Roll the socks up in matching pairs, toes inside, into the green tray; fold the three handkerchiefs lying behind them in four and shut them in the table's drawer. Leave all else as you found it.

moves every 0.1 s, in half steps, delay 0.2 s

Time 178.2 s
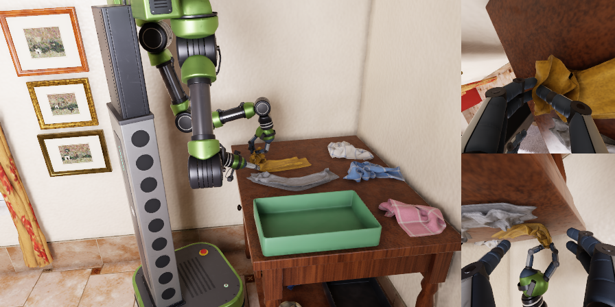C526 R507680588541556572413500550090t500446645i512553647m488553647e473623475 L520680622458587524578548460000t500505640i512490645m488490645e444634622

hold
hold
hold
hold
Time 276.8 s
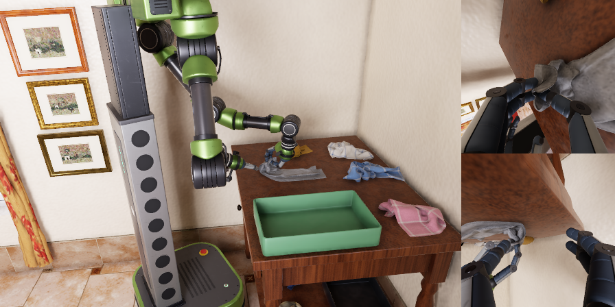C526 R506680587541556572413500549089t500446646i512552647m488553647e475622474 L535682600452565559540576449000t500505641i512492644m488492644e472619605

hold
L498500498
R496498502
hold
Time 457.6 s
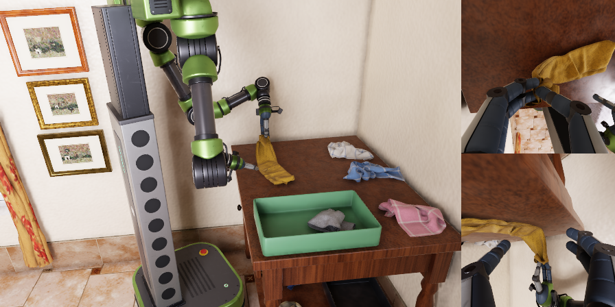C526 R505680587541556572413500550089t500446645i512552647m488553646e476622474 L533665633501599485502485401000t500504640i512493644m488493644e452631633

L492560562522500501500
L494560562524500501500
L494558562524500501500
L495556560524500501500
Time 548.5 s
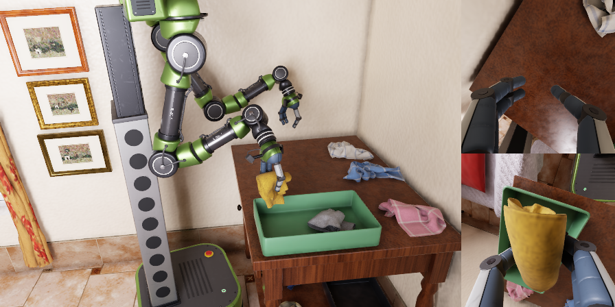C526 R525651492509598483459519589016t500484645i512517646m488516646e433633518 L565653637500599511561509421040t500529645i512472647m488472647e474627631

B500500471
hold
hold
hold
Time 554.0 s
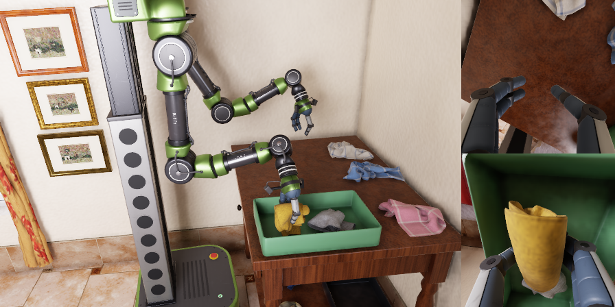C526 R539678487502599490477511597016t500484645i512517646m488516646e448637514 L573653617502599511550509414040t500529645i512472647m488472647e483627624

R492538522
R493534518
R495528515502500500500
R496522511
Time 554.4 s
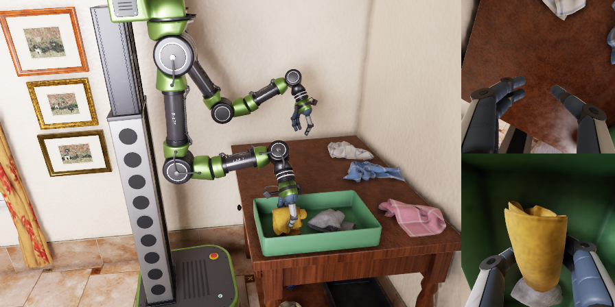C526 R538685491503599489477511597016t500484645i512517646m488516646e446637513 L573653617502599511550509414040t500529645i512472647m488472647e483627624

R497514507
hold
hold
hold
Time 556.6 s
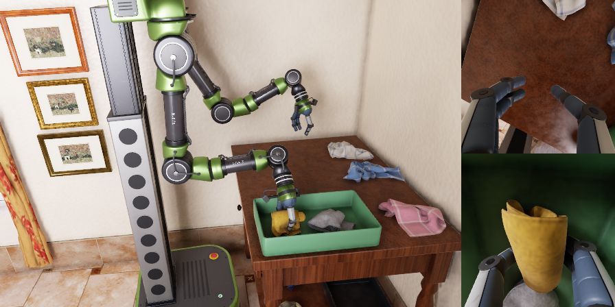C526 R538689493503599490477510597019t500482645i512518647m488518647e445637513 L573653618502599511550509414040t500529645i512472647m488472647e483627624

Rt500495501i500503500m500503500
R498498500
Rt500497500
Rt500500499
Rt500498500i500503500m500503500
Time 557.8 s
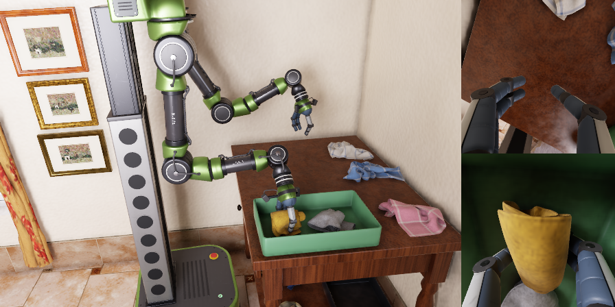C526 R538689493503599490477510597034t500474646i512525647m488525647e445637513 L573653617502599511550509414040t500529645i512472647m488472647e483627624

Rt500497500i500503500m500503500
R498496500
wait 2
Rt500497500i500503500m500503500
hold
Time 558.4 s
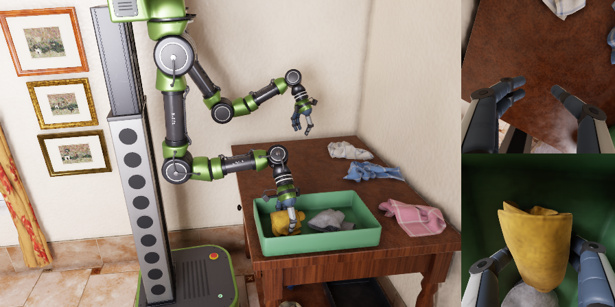C526 R537689493503599490477510597043t500469646i512529647m488529647e445637513 L573653617502599511550509414040t500529645i512472647m488472647e483627624

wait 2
Rt500497500i500503500m500503500
Rm500503500
R500498500
hold
Rt500497500i500504500m500503500
R498498500m500503500
hold
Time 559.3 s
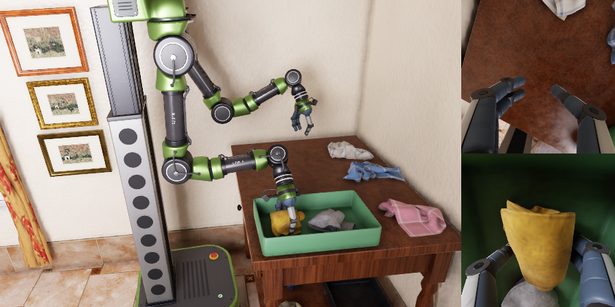C526 R538689493503599490477510597053t500464646i512534647m488534647e445637513 L573653617502599511550509414040t500529645i512472647m488472647e483627624

hold
Rt500497500i500503500m500504500
R498498500
hold
Rm500501500
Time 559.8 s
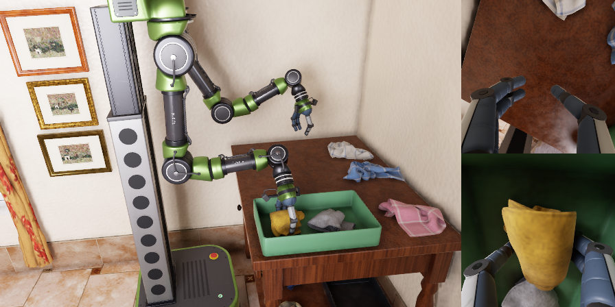C526 R538689493503599490477510597060t500461646i512538647m488538647e445637513 L573653617502599511550509414040t500529645i512472647m488472647e483627624

Rt500497500i500503500m500503500
hold
R498498500
hold
Rt500497500i500503500m500503500
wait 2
R498496500
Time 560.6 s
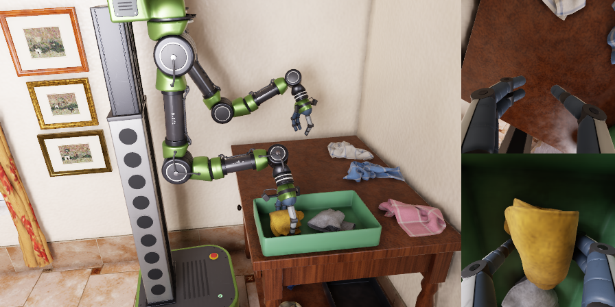C526 R538688493503599490477510597071t500455646i512543647m488544647e445637513 L573653617502599511550509414040t500529645i512472647m488472647e483627624

Rt500497500i500504500m500503500
Rm500503500
hold
hold
Rt500497500i500503500m500504500
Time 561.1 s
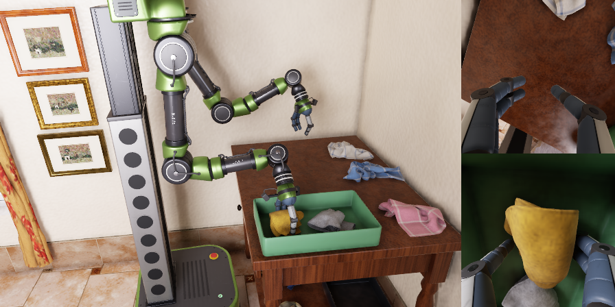C526 R537688493503599490477510597077t500452646i512547647m488546647e445637513 L573653617502599511550509414040t500529645i512472647m488472647e483627624

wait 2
Rm500501500
Rt500496500i500503500m500503500
hold
Rt500495500i500505500m500505500
hold
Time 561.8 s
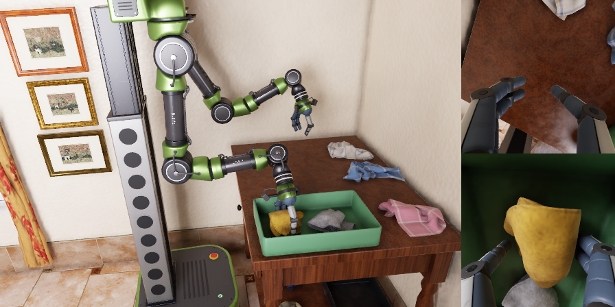C526 R537688493503599490477510597086t500448646i512551647m488551647e445637513 L573653617502599511550509414040t500529645i512472647m488472647e483627624

Rt500495500i500505500m500505500
hold
Rt500495500i500505500m500505500
hold
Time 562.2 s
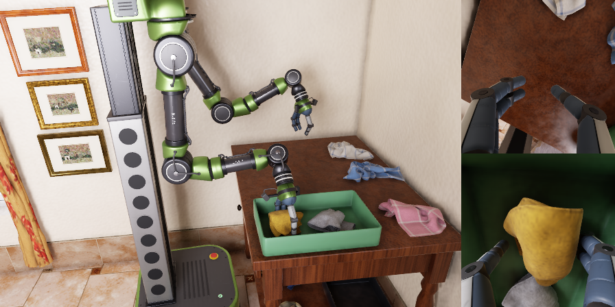C526 R537688493503599490477510597095t500443646i512556647m488556647e445637513 L573653617502599511550509414040t500529645i512472647m488472647e483627624

Rt500496499i500504499m500504499
R500490500
R498480500
R498466500i500501500m500501500
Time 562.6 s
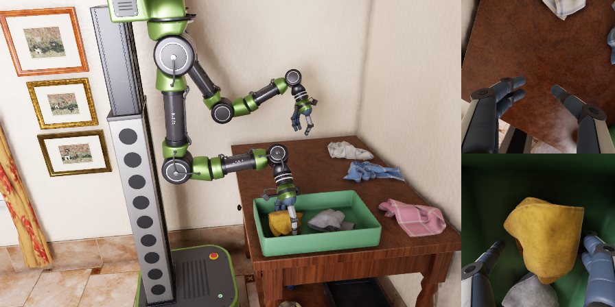C526 R537688493503599490477510597106t500438646i512561647m488561647e445637513 L573653617502599511550509414040t500529645i512472647m488472647e483627624

R498456500
R498448500
R500444500
R498444500
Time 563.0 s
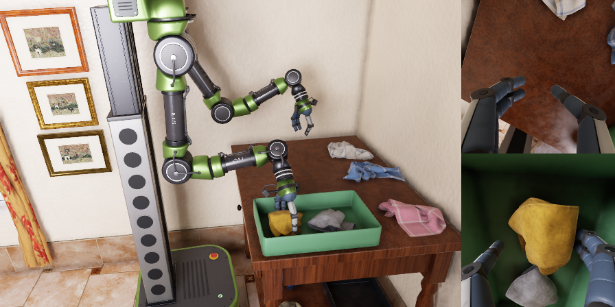C526 R538683493503599490477510597109t500437645i512562646m488562646e446637513 L573653617502599511550509414040t500529645i512472647m488472647e483627624

R498444500
R500442500
R500442500
R502442500
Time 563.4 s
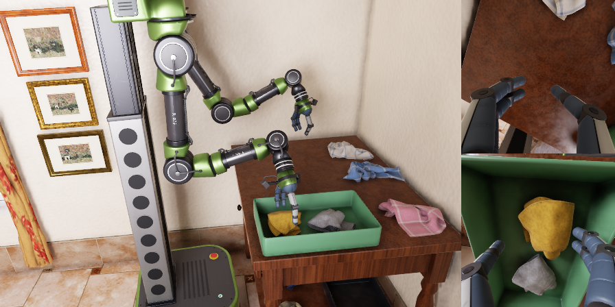C526 R538675493503599490476510597109t500437645i512562647m488562646e447637513 L573653617502599511550509414040t500529645i512472647m488472647e483627624

R502442500
R504442501
R504446501
R502454502
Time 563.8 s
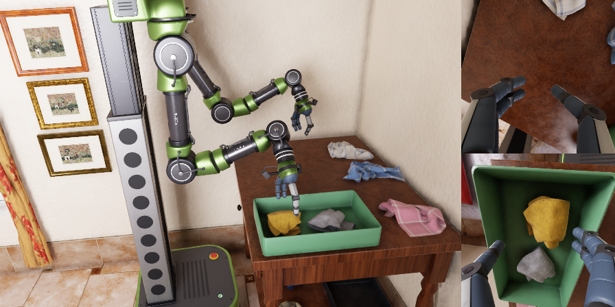C526 R538666493503599490477510597109t500437645i512562647m488562646e449637513 L573653617502599511550509414040t500529645i512472647m488472647e483627624

R502464502
R500476500
hold
hold
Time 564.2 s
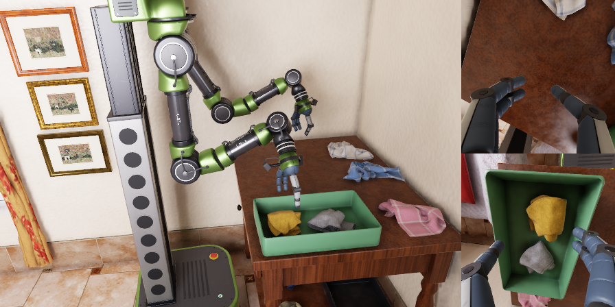C526 R539659493503599490477510597109t500437645i512562647m488562646e453637513 L573653617502599511550509414040t500529645i512472647m488472647e483627624

hold
hold
R506492507498496500500t500506500i500495500m500494500
R513486516498492500500t500513500i500488500m500487500
R523476524498486500500t500513500i500488500m500487500
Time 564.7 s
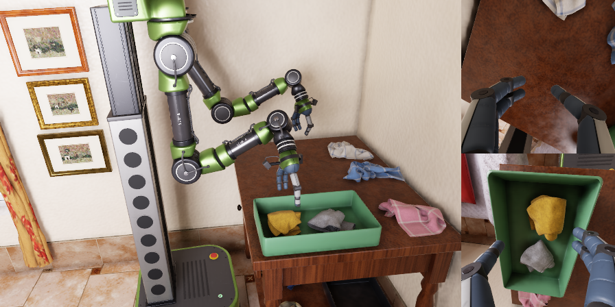C526 R539658493503599490476510597109t500437645i512562647m488562646e454637513 L573653617502599511550509414040t500529645i512472647m488472647e483627624

R533470530498480498500t500513500i500488500m500487500
R541462539498474498500t500513500i500488500m500487500
R548456545498470498500t500513500i500488500m500487500
R554454554498468498500t500512500i500488500m500488500
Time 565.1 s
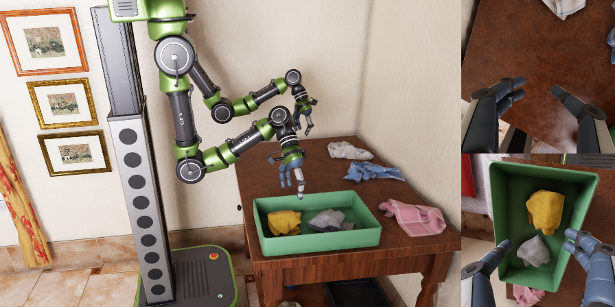C526 R543655497503599489469511594079t500452645i512548647m488547646e457637514 L573653617502599511550509414040t500529645i512472647m488472647e483627624

R557454560498466498500t500512500i500488500m500488500
R558460564498464498500t500511500i500488500m500488500
R558464566498464498500t500505500i500494500m500495500
R558472566498466498500t500504500i500495500m500495500
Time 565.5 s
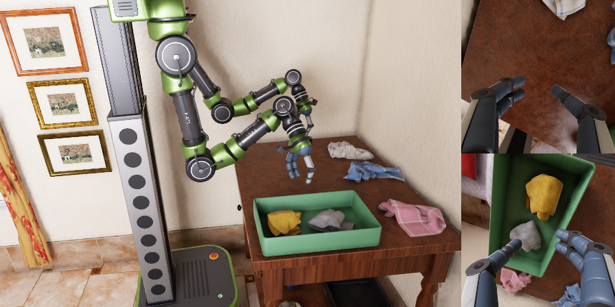C526 R552648505506599488454513588050t500467645i512534647m488533646e464637515 L573653617502599511550509414040t500529645i512472647m488472647e483627624

R559478567500468498500t500503500m500498500
R559484569500470500500t500511497i500492498m500492498
R560486571500472500500t500503500i500497500m500498500
R558488574500472500500t500498500i500499500m500500501
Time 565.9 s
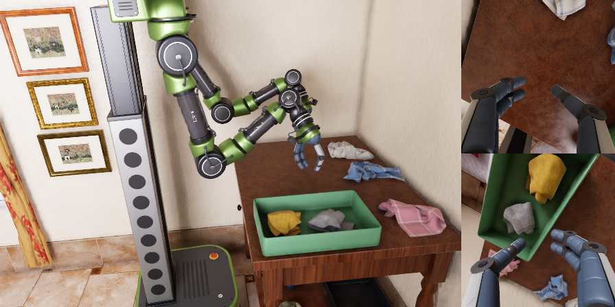C526 R561644515508599488439514578038t500473645i512528647m488527646e472636518 L573653618502599511550509414040t500529645i512472647m488472647e483627624

R556488572502474500500
R556488574502474498500t500497501
R557488576502474498500
R557490576500472498500
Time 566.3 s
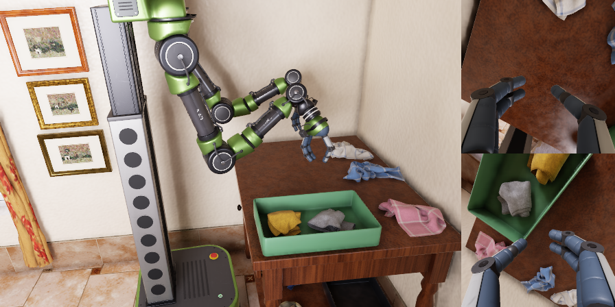C526 R570642526509599490428514568035t500473645i512526646m488526647e480634521 L573653618502599511550509414040t500529645i512472647m488472647e483627624

R557490578500472500500
R555492578502474500500
R555490580502474500500
R553492581502474500500
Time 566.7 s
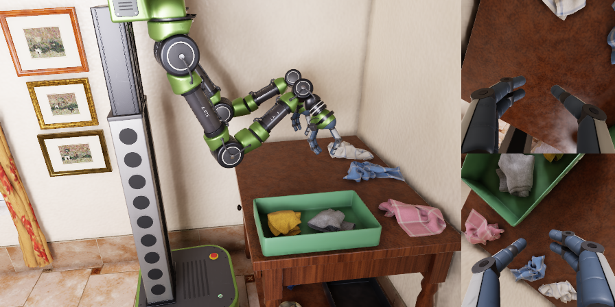C526 R580641538511599491419514557036t500473646i512526646m488526647e488631526 L573653618502599511550509414040t500529645i512472647m488472647e483627624

R554492583500474498500
R554494585500474498500
R554494585500472498500
R552494583502474500500
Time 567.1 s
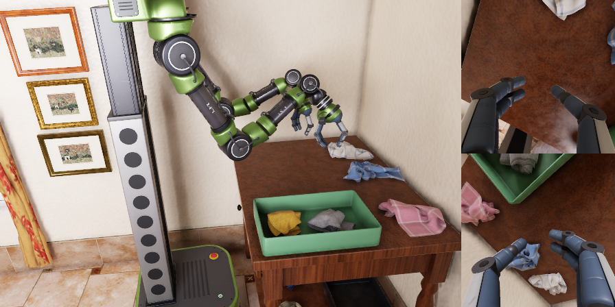C526 R588640551512599493412514545036t500473646i512526646m488526647e495627531 L573653618502599511550509414040t500529645i512472647m488472647e483627624

R547496580502476500500
R542496573502478500500
R536498564502480498500
R529496553502484498500
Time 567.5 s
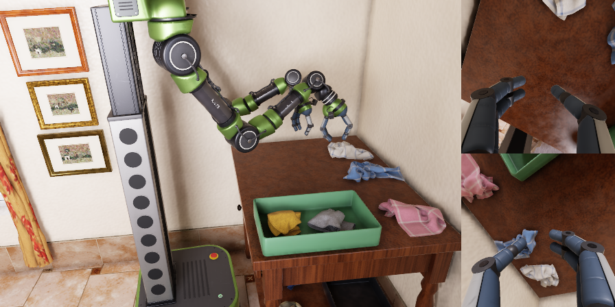C526 R597639564513599495406514532036t500473646i512526646m488526647e501622536 L573653618502599511550509414040t500529645i512472647m488472647e483627624

R523498542502488500500
R514498528500492500500
hold
hold
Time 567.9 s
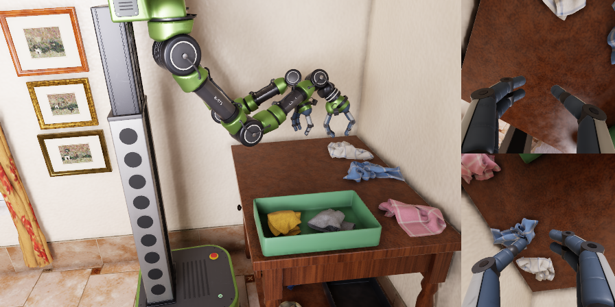C526 R602639572513599496404514524036t500473646i512526646m488526647e506618540 L573653618502599511550509414040t500529645i512472647m488472647e483627624

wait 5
R498498498
hold
hold
R498502498 L498502498
R498512498e502514500 L498514498e504514499
R498530498e502532500 L498532498e504532499
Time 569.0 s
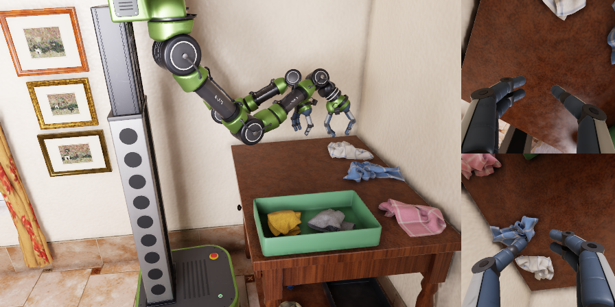C526 R602639573513599496404514523036t500473646i512526646m488526647e506617541 L573653618502599511550509414040t500529645i512472647m488472647e483627624

R498550498e502550500 L498550500e502548500
R500566498e500558498 L498564500e500556500
R500568498e500560498 L500568500e500558500
R498566498e500560498 L498566498e500558500
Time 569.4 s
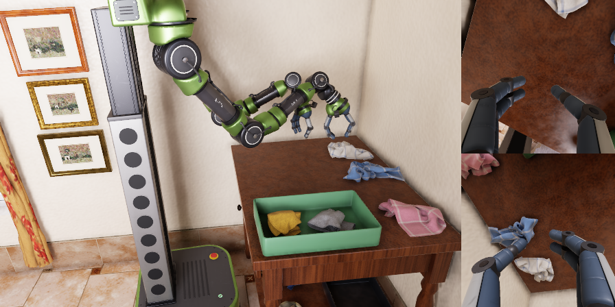C526 R602643573514599496404514523036t500473646i512526646m488526647e506621541 L573657618502599511550509414040t500529645i512472647m488472647e482630624

R498558498e502558500 L498558498e502558500
R498556500e502558500 L498556498e502558500
R498556500e502558502 L498556498e504558499
R498554500e502558502 L498554500e504558501
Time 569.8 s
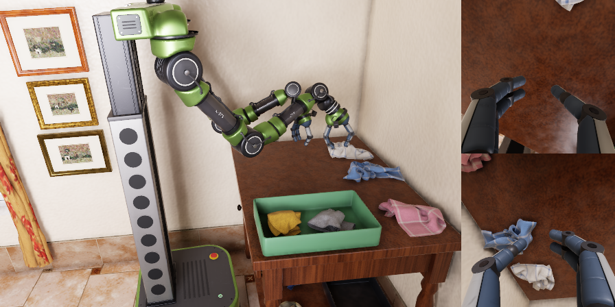C526 R602654573513599496404514523036t500473646i512526646m488526647e506630541 L573668618502599511550509414040t500529645i512472647m488472647e482640624

R498544500e504556501 L498546500e506556501
R498528498
hold
R498502498
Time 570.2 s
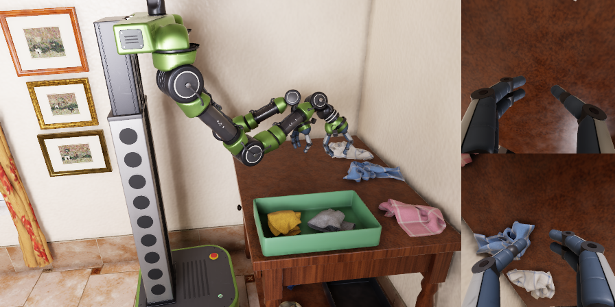C526 R602662573513599496404514523036t500473646i512526646m488526647e506639541 L573676618502599511550509414040t500529645i512472647m488472647e482649624

hold
hold
R506504501500498500500t500505500i500496501m500495500
R517508503500496502500
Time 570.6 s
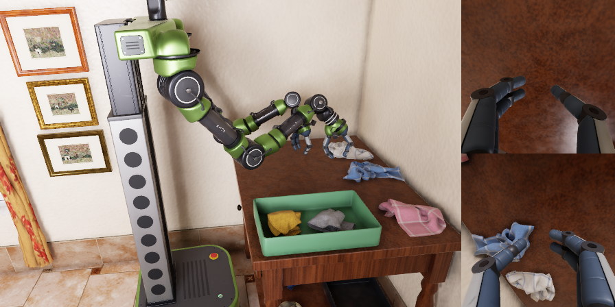C526 R602664573514599496404514523036t500473646i512526646m488526647e506642541 L573678618502599511550509414040t500529645i512472647m488472647e483652624

R532512506501494504500t500501500i500499500m500498499
R540516508503492505500t500507498i500495498m500494498
R544520507503492505500t500501500i500498500m500499500
R544526507503490505500
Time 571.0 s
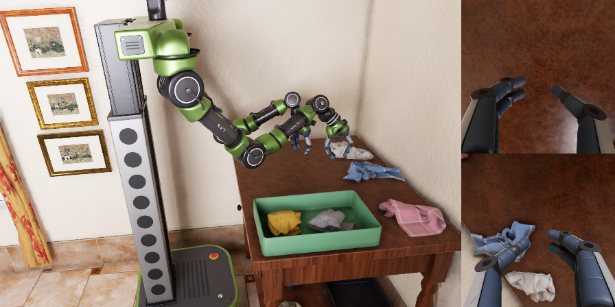C526 R604665574513599496403513521029t500477646i512523647m488522647e508641541 L573678618502599511550509414040t500529645i512472647m488472647e483652624

R542528506501490506500
R538530506502490508500
R534532505502490508500
R531534504504490507500
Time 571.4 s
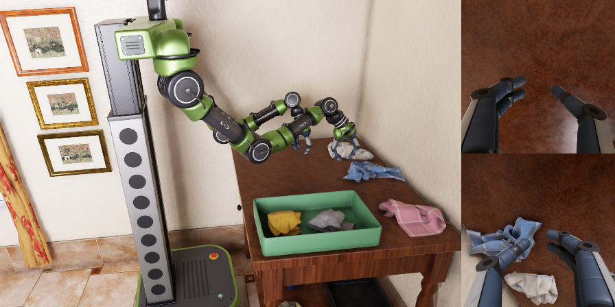C526 R611669575509600498402509517026t500478645i512521647m488521647e514636542 L573678618502599511550509414040t500529645i512472647m488472647e483652624

R527538503503490505500
R523538501503490505500
R518540500501490506500
R515540501501492506500
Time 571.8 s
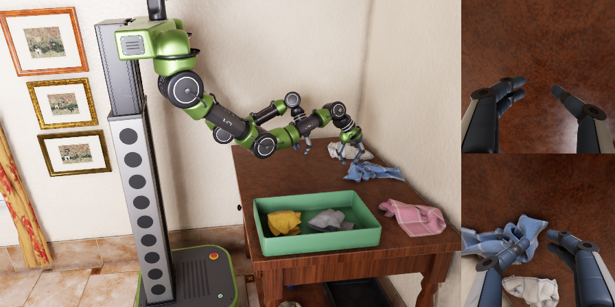C526 R617674576505600499401505512026t500478646i512521647m488521647e518631543 L573678618502599511550509414040t500529645i512472647m488472647e482652624

R510538500501494506500
R506532499501496504500
hold
R500510498
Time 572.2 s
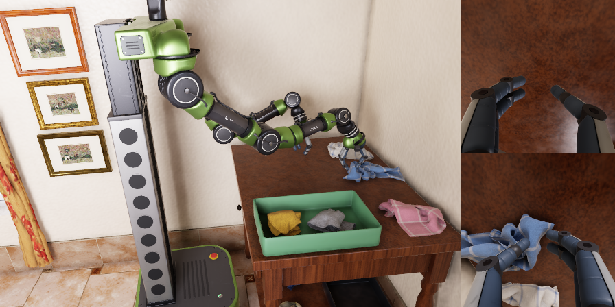C526 R620681576501600500400501507026t500478646i512521647m488521647e522628543 L573678618502599511550509414040t500529645i512472647m488472647e482652624

R498502498500498500500
hold
hold
hold
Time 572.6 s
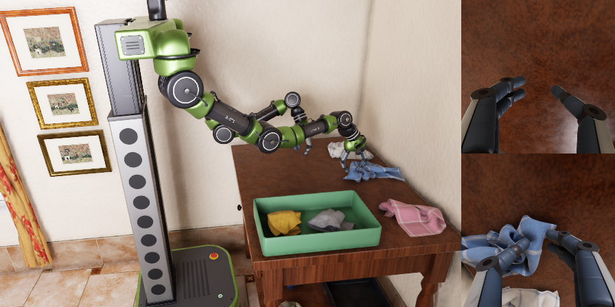C526 R620684576500600500400500506026t500478646i512521647m488521647e523627543 L573678618502599511550509414040t500529645i512472647m488472647e482652624

R500504498
R500510498
R502516498
R502520498
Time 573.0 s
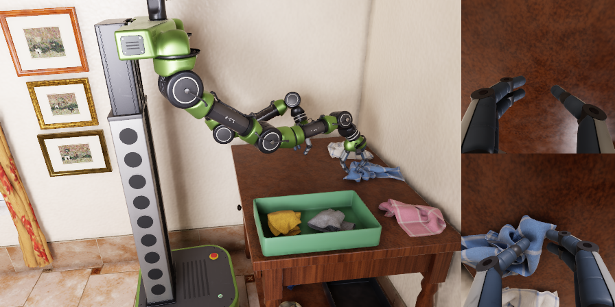C526 R620684576500600500400500505026t500478646i512521647m488521647e523627543 L573678618502599511550509414040t500529645i512472647m488472647e482652624

R502522498
R500522498
R500522498
R500518498500502500500
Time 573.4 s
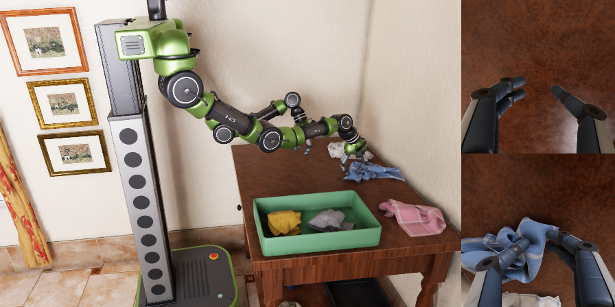C526 R621687576500600500400500505026t500478646i512521647m488521647e523626543 L573678618502599511550509414040t500529645i512472647m488472647e482652624

R500512498
hold
hold
hold
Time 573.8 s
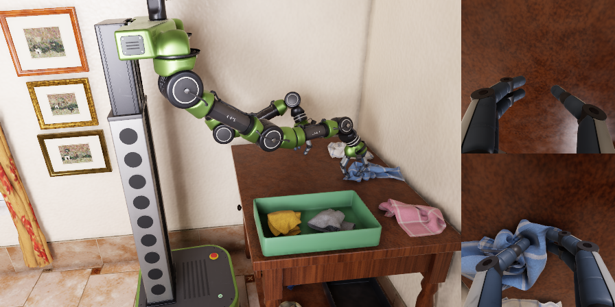C526 R621690576500600500400500506026t500478646i512521647m488521647e524625543 L573678618502599511550509414040t500529645i512472647m488472647e482652624

hold
R498500498
R498502498
R498504498
R498506498
R498506498
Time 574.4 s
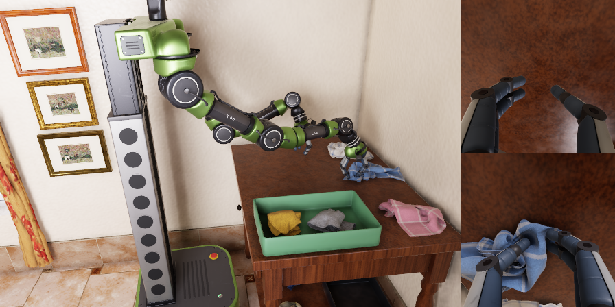C526 R621691576500600500400500506026t500478646i512521647m488521647e524625543 L573678618502599511550509414040t500529645i512472647m488472647e482652624

R496508499
R496506501
hold
hold
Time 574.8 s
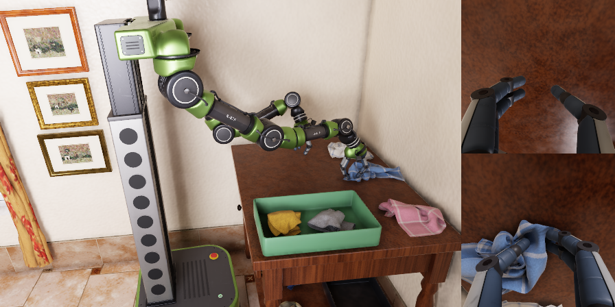C526 R621692576500600500400500506026t500478646i512521647m488521647e524625543 L573678618502599511550509414040t500529645i512472647m488472647e482652624

Ri500501500
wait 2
Rt500504499i500497499m500497499
Rt500513496i500490497m500490497
Rt500520491i500484494m500484494
Rt500520491i500484494m500484494
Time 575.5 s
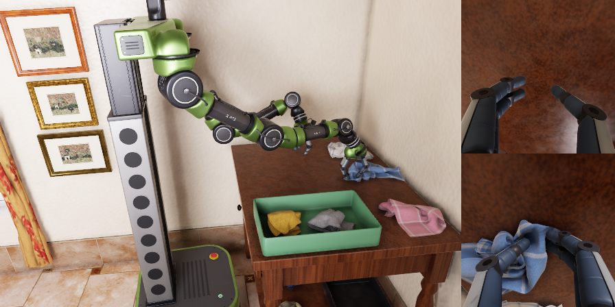C526 R621692576500600500400500506025t500479645i512521646m488520646e524624543 L573678618502599511550509414040t500529645i512472647m488472647e483652624

R498500498t500518491i500484494m500484494
R498500498t500510496i500490497m500490497 L498498498
Rt500507498i500493498m500493498
R498502498t500503500i500496500m500496500
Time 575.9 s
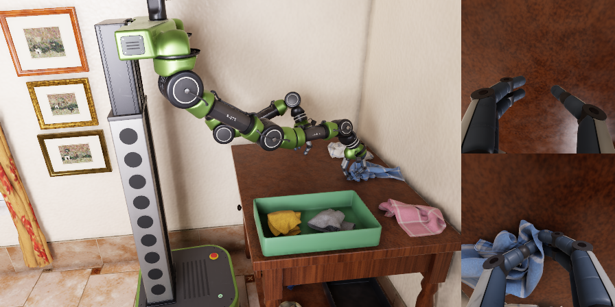C526 R621693576500600500400500506000t500495639i512508642m488508642e524625543 L573678618502599511550509414040t500529645i512472647m488472647e482652624

R498504498t500500501i500498500m500499500
Rt500498502i500500501m500500501
Rt500497502i500501501m500501501
Rt500496503i500502502m500503502
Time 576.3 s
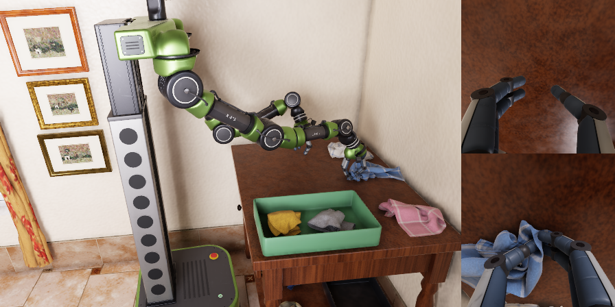C526 R621692576500600500400500506000t500494641i512508644m488507644e525624543 L573678618502599511550509414040t500529645i512472647m488472647e482652624

Rt500499501i500500501m500501501
hold
Rt500506498i500495499m500496499
Rt500512494i500490496m500490496
Rt500520488i500483492m500483492
Rt500522486i500482491m500482491
Ri500482491
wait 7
R495498497 L498498498500502498500
R495488497 L493496497501504494500
R495478497502500498500 L491492496500508490500
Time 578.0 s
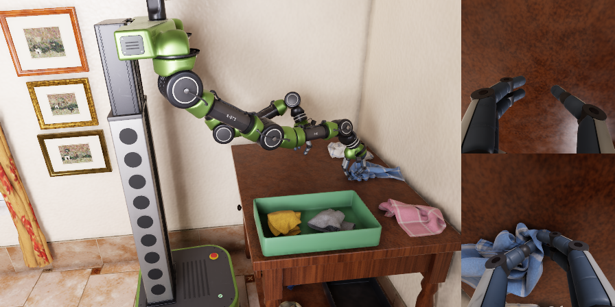C526 R621693576500600500400500506000t500494642i512506644m488506643e525624543 L573678618502599511550509414040t500529645i512472647m488472647e483652624

R495466497 L489490494500510488500
R496456499503498495500 L486486493499512484500
R494448499503498495500 L484486493498514482500
R494442499505498495500 L480484492498516480500
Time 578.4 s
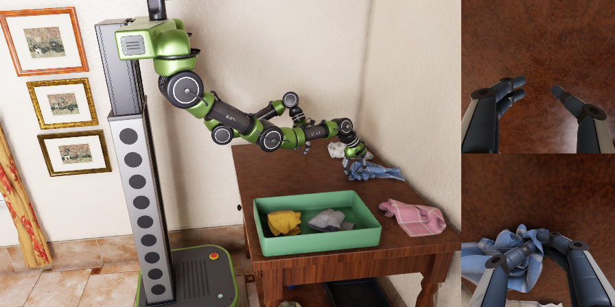C526 R621690576501600501400501506000t500494642i512505643m488505643e523626543 L573677617506599511547507412040t500529645i512472647m488472647e480653624

R493436497507500494500 L480484492499518478500
R491432496509500494500 L478482490499518476500
R491428494511500492500 L478482490499520474500
R486428493512500491500 L478480490499520474500
